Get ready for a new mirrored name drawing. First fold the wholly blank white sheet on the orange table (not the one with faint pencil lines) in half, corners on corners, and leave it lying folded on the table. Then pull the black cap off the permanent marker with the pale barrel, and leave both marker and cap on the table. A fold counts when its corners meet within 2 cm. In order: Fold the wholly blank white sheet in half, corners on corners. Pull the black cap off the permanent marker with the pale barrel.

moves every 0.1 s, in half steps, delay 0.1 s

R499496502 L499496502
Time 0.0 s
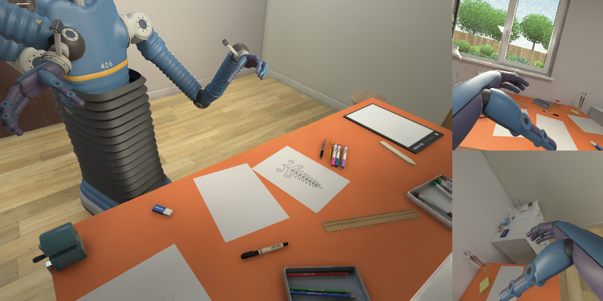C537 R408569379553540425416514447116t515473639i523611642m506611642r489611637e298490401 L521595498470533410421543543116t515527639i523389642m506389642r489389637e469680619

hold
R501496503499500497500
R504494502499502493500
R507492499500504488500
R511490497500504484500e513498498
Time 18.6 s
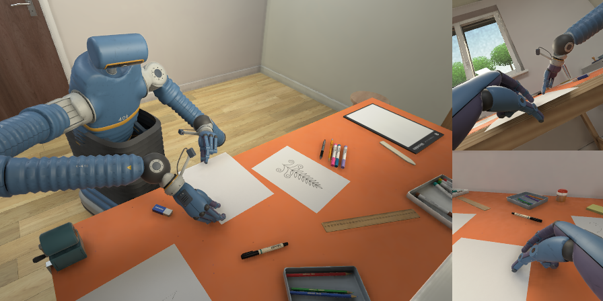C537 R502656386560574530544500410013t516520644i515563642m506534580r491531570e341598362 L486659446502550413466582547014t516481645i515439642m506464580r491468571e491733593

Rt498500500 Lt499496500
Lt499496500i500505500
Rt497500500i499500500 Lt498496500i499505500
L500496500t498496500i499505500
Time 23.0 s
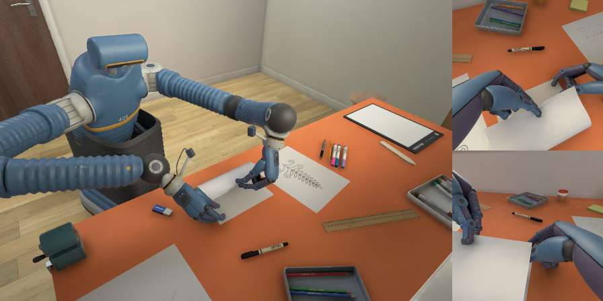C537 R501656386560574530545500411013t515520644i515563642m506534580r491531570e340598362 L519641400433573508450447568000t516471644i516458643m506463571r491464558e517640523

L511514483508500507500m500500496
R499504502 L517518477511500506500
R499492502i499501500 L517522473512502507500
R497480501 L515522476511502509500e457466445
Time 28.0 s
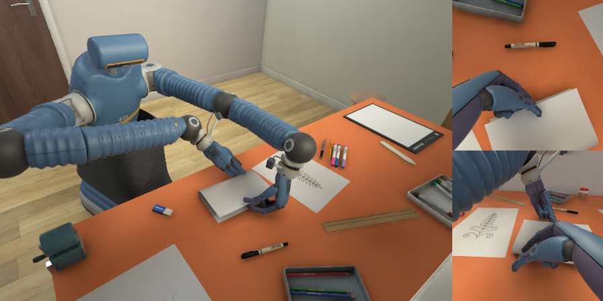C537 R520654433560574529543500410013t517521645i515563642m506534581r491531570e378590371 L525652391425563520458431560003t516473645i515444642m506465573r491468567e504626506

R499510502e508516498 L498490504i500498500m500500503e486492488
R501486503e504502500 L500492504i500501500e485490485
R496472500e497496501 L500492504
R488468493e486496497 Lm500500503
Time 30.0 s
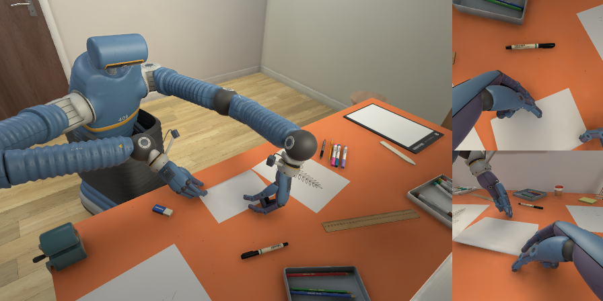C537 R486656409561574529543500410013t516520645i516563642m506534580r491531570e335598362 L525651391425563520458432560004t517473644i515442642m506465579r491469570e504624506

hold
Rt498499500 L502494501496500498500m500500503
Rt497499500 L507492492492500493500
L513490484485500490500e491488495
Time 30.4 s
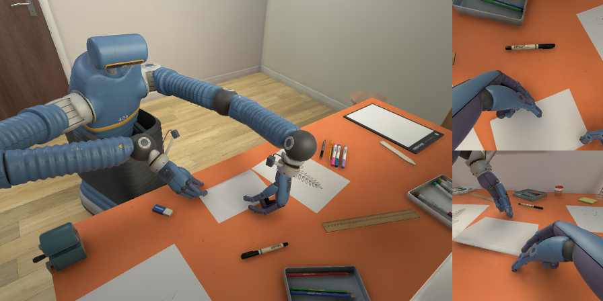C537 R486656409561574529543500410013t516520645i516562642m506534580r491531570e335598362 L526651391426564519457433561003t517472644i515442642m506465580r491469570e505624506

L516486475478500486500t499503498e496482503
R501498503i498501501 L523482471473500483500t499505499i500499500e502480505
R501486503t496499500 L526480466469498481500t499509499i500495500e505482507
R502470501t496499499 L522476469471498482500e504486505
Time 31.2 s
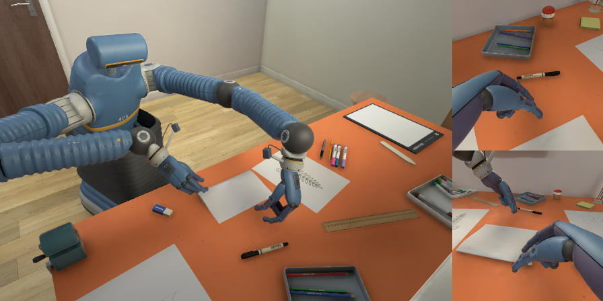C537 R488648406560575528542500409013t516520645i515563643m506534580r491531570e334595363 L533647378442581498446464576009t517475644i515438642m506465581r491469570e507618511

R549480415503506506500e534500500 L506488473484502484500
R554488406503506506500 L505486471482502483500
R556490403502506505500 L505486471480502482500
R556494403501508507500 L507490472480502482500
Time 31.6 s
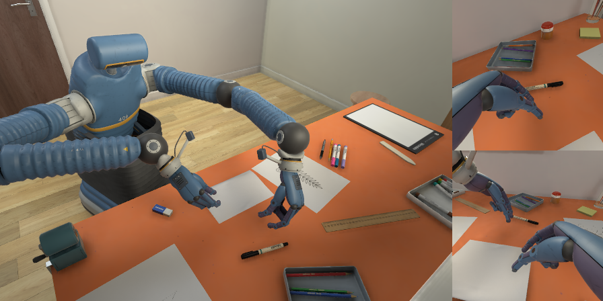C537 R499645388557577528539505408013t516521645i515563642m506534580r491531570e339593363 L536646371452587489444480581009t517475644i515437642m506465581r491469570e508617511

R557494406501508507500t499499499m500500501e558500502 L505490471480502482500
R555492405501508507500e563504502 L507492472482502483500
R556492403502508505500e564506503 L507498472484502487500
R555494409502508505500m500500501e570504506 L508504473490502490500
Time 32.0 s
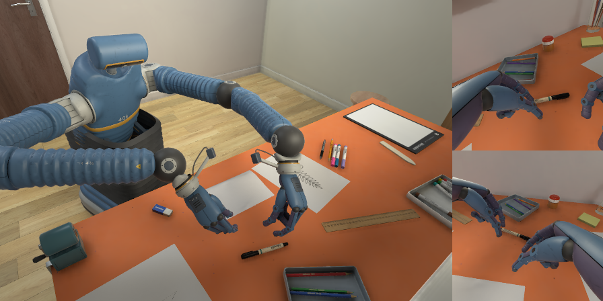C537 R512645366554580526534508406013t516521644i515564642m506534581r491531570e350591364 L538645363463590478444498583009t517475644i515437642m506465581r491469570e508618512

R550504425502506505500e570510506 L510514478494502494500
R542514448500504504500t499498499i500499500e562518504 L510516482496500498500
R530520475 L509514489
R516514495 L505504496
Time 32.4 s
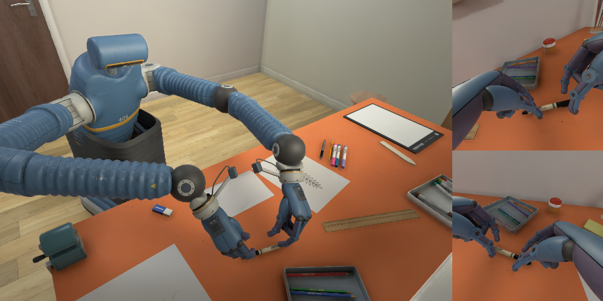C537 R522648352552582526530511405012t516522644i515563642m506534581r491531570e362592366 L541649358466590475445503584009t517475644i515437642m506465581r491469570e504621507

R505502503
hold
hold
hold
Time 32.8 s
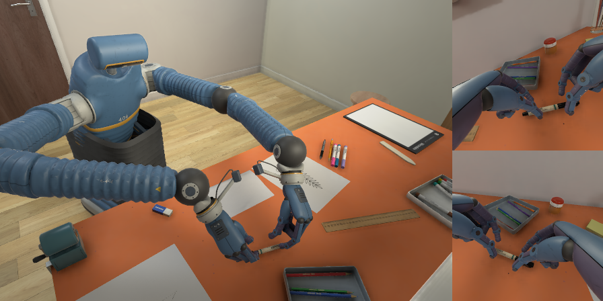C537 R524649352552582525530510405012t516522644i515563642m506534581r491531570e365593366 L541649357466590474445503583009t517475644i515437642m506465581r491469570e503621505

hold
hold
R497494501 L497492505
hold
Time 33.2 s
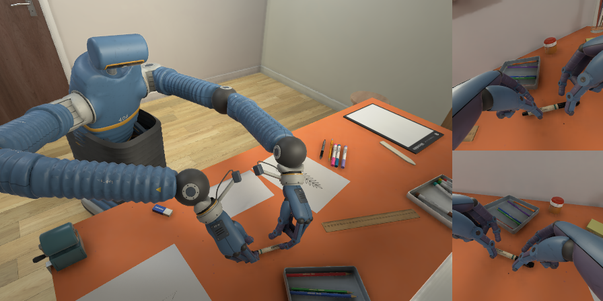C537 R524649352552582525530510405012t516522644i515563642m506534581r491531570e365593366 L541649357466590474445503583009t517475644i515437642m506465581r491469570e503621505

hold
hold
R503504499 L499504502
R504512497 L501512498
R502520496 L501520498
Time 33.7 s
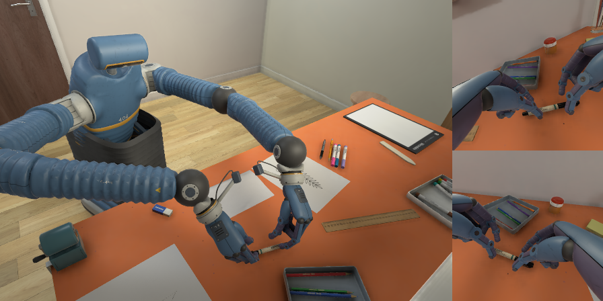C537 R524650351552582525530510405012t516522644i515563642m506534581r491531570e365593366 L541649357466590474445503583009t517475644i515437642m506465581r491469570e503621505

R500522500m500500501 L499520502
R499518502t500497498 L497518505
R498514504 L497514505
R498510504 L499512506
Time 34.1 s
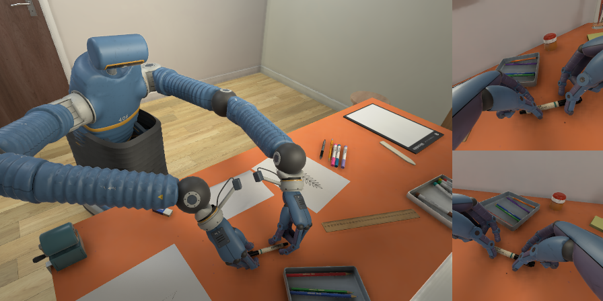C537 R524655350552582525530510405011t516523644i515563642m506534581r491531570e366595366 L542655356466590474445503583009t517475644i515437642m506465581r491469570e503624505

R498512504m500500501 L500508504t498506498
R501514503 Li499500500
R501512503 L499508502t497508498
Rt498503498i498499501 Lt497497498i499503500
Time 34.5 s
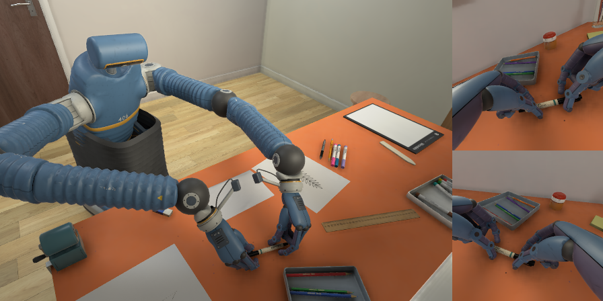C537 R524655350553581525530509405009t517525644i516562641m506535581r491531570e366595366 L541656357466590474445503583009t518475644i516437642m506465581r491469570e503625505

Rt498505498i498498501 Lt498495498i500504500
Rt499505498i499498501 Lt498495499
Rt499504498i499498501 Lt498496499i500504500m500501500
Rt498501499i499502501 Lt497495499i499504500
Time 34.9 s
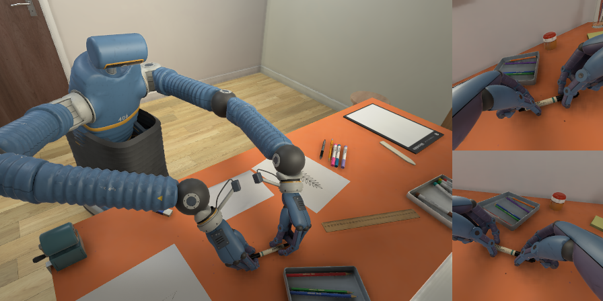C537 R524655350553581524530509405000t517533644i516561641m506535582r491531570e366595366 L542656356466590474445504583002t518468644i516438642m506465582r491469570e503626504

Rt499516498i500487496m500500497r500500498 Lm500501499
Rt501533493i502472488r500500496 Lt498495499
Rt503545487i504462480m501500496 Lt498500500i499501500
Rt503545488i504465482m501500496r500501496 Lt499484498i501515495m501501497r500499499
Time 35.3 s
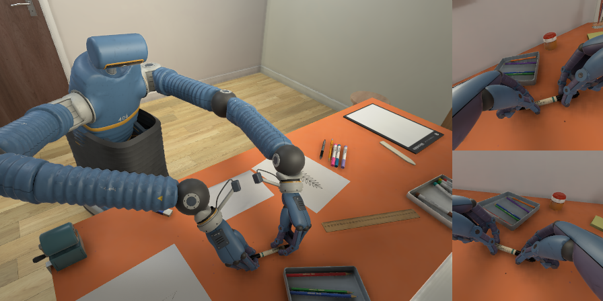C537 R524656350553581525530509405000t516536643i515559640m506535580r491531567e366596366 L542656356466590473445504583000t517465644i515439642m506465581r491469570e503626505

Rt504546487i505465482m501500496r500501496 Lt501467494i503529487m501500496r500499496
Rm500500496 Lt503452487i505538479
Rm500500496r500501497 Lm500500496r500500496
Rr500501497 Lt503453486i506536480m500500496r500499496
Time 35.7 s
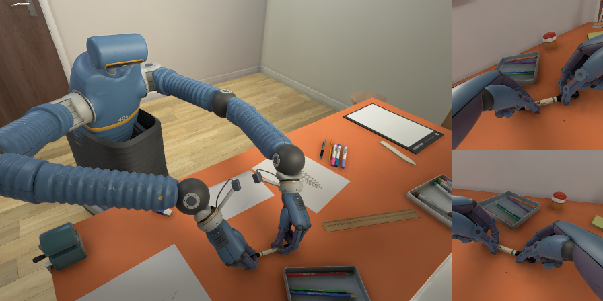C537 R524655350553581525530509405000t516539643i516557639m506536578r491532563e366596366 L541656357466590474445503584000t516463644i515442641m507465579r491468566e503626504

hold
Rm500500496r500501497 Lm500500496r500499497
Lm500500496r500499497
hold
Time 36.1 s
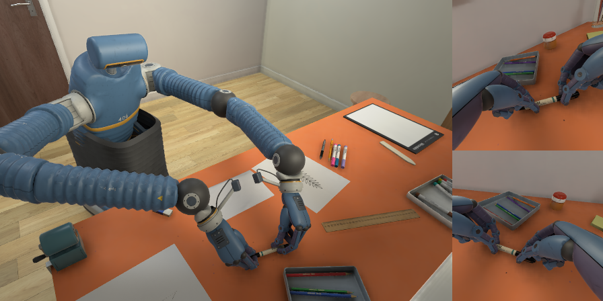C537 R524655350553581525530510405000t516539643i516557639m506536578r491534560e366596366 L541656357466590474445503584000t516462643i516442641m506464578r491467563e503626504

R498510504m501500496r500502499 L501508503m500500496r500499497
R495510502 L503508504
R491510500 L506508506r500499498e490502490
R485510499 L508506507
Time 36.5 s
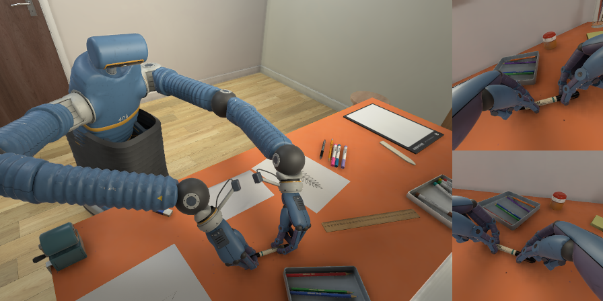C537 R524655350553581525530510405000t516539643i516557639m506536577r491536558e366596366 L541656357466590474445503584000t516462643i516442641m506464577r491466559e503626504

R481510497 L511506509m501500496r500498499
R477510496 L515506510
R472512493502502505500m500500496 L517506511
R468512492500502509500 L518504512
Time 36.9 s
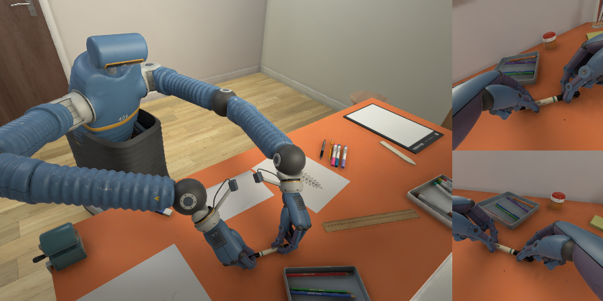C537 R522655350553581525531509405000t518541643i516558640m507536576r491536558e363595365 L542656357466590474446503584000t517462643i516442641m507464576r491464558e503625505

R472510493498500512500 L509504509
R472510493499500515500m500500496 L509504509
R473508494498500517500 L507504508
R479510497498500512500 L505504507
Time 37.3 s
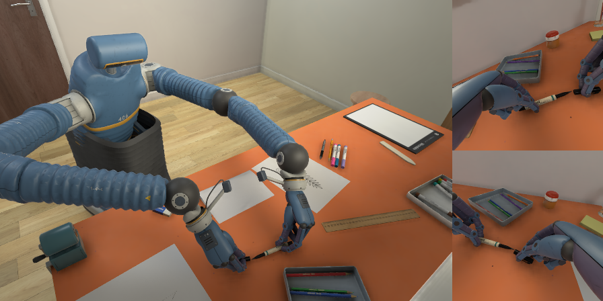C537 R516655348548585524530510405000t518541643i515558640m507536573r491536558e360594365 L545656359466590474445503584000t516461643i515442641m507464576r491464558e504625506

R487510499500498509500t501541488i505465482m500500496e506514497
R493510501 L500504504
R497512501500500504500
Ri505465481m501501496
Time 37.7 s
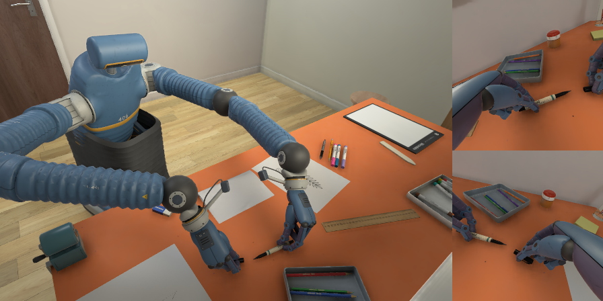C537 R513655347543587523530510405000t518541643i515558640m506536570r491536558e359593365 L545656359466590474445503583000t516461643i515442641m507464575r491464558e504625506

hold
R500510504t500521496i502481492m500500498 L498502504t501477496i502520492m500500498
R500508504t500499500i500499500m500500501 L498500504t500501500i500501500m500500499
R501506503i500501500 L500498504i500499500m500500499
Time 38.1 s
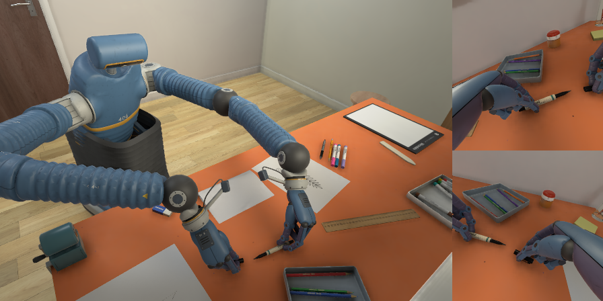C537 R513655347542588522530510405000t518540643i515558640m506536569r491536558e359593365 L545656359466590474445503583000t517462643i515441641m507464576r491464558e504625506

R499504502 L498494504m500500499
R498500504t500501500i500501500 Lt499500500i500500499m500500499
R500498504t499500500i500501500 L497494505t499501500
R500498504t499496501i500505501r500500501 L497494505t498506501i500497500r500500501
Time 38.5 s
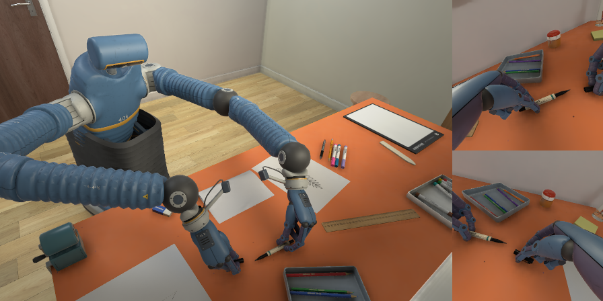C537 R513655347542588523530510405000t518539643i515560640m507536570r491536558e359593365 L546655359466590474445503583000t517463643i515439641m506464576r491464558e504624506

Rt498488501i500510501m500500503r500498505 Lt497513501i500492500m500501502r500502505
Rt497482502i500512502m500501504r500496508 L498498504t497517501i500492501m500500502r500502506
R499498502t497485501i500506501m500501505r500496508 Lt498512501i500496501m500500503r500502506
R499494502t498492500i500500501m500501504r500498506 L498494504t499506500i500501501r500502506
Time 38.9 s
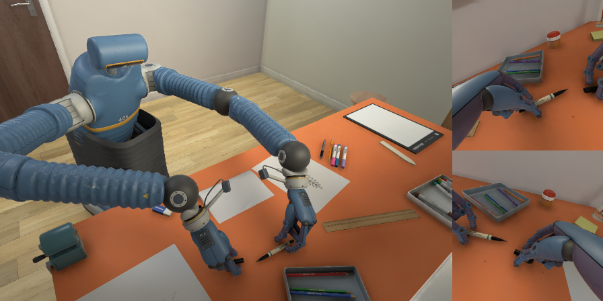C537 R513655347542588523530511405011t517527645i515571642m506535573r491533564e359593365 L546655359466591474445503583011t516475644i515431642m506466578r491466563e505624507

R499488502m500500503r500499504 L498488504i500503500r500502506
R497474505499500497500t499490499i500507500m500500503r500500503 L498476508499500502500t499509499i500495500m500499502r500502505
R493460508500498496500t499489500i500509500 L497462514498500504500t499512499i500491500
R483448514500494491500i500507500m501500503 L496448523495498509500i500492500
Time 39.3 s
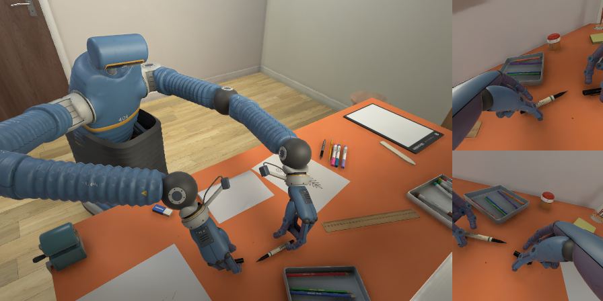C537 R512651347543587523530510405020t517519645i515574642m506535576r491531570e358592365 L545651360465590474445503583017t516480644i515430642m506466580r491468570e504623507

R472440519500490484500t498494500i500501500m501500503 L495438534490496515500i500497500
R465436522501488478500 L493434542488494521500i500501500e534498546
R463434525501486478500i500498500 L494434545487496523500i500502500e533498548
R461434524503486479500i500497500m500500502 L494432545487496523500i500503500
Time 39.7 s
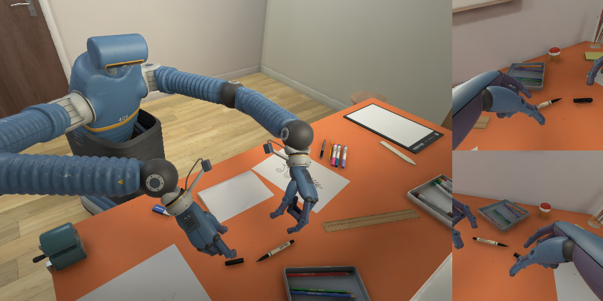C537 R506636351553580527539505408029t517512645i515577642m507535578r491532570e343592364 L543636367455582465442502581026t516486644i515426642m506466581r491468570e513619519

R463434525504488477500 L494438545489496524500i500503500
R470444522502490480500i500497500m500500502 L492444539488496521500m501500499
R475460516501492487500i500497500 L495460529491498516500
R485474510500494491500i500497500e485520494 L498476517495498509500
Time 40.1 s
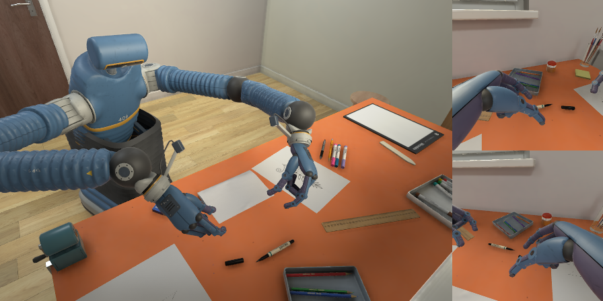C537 R500625356561573532546501411028t516511645i515574642m506534578r491532570e333594363 L541625374446573458439501579024t516486644i515428642m506466581r491468570e519619528

L498490508
L498494504499500502500
hold
hold
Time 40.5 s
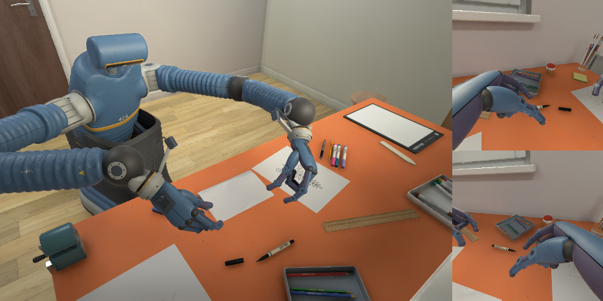C537 R499623356562571534548500412027t516511645i515571642m506534579r491532570e330596362 L541623375444571457439500579024t517486644i515428642m506466581r491468570e520620530

hold
hold
hold
hold
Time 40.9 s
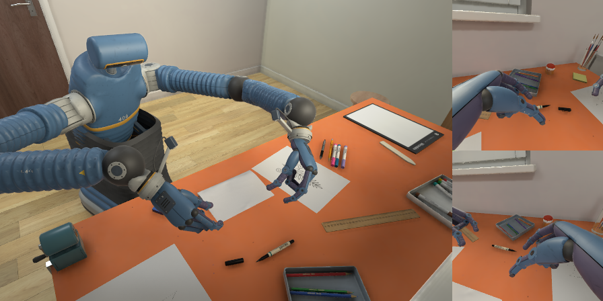C537 R499623356562571534548500412027t516511645i515571642m506534579r491532570e330596362 L541623375444571457439500579024t517486644i515428642m506466581r491468570e520620530

hold
hold
hold
hold
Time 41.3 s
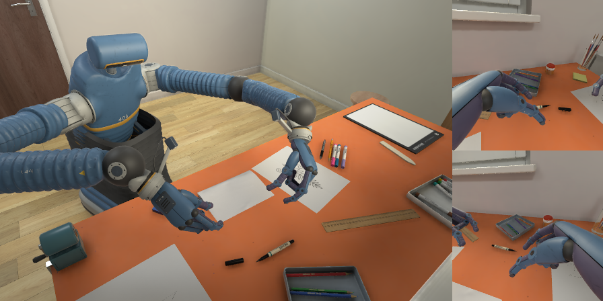C537 R499623356562571534548500412027t516511645i515571642m506534579r491532570e330596362 L541623375444571457439500579024t517486644i515428642m506466581r491468570e520620530

hold
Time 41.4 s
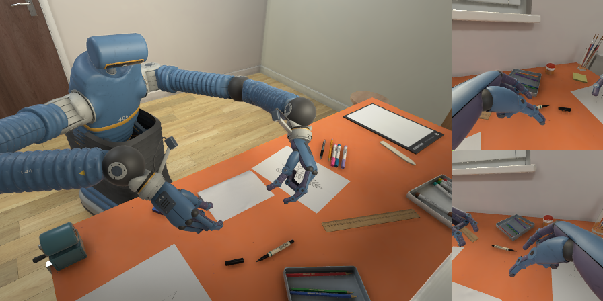C537 R499623356562571534548500412027t516511645i515571642m506534579r491532570e330596362 L541623375444571457439500579024t517486644i515428642m506466581r491468570e520620530

hold
hold
hold
hold
hold
hold
hold
hold
hold
hold
hold
Lm500499500
done
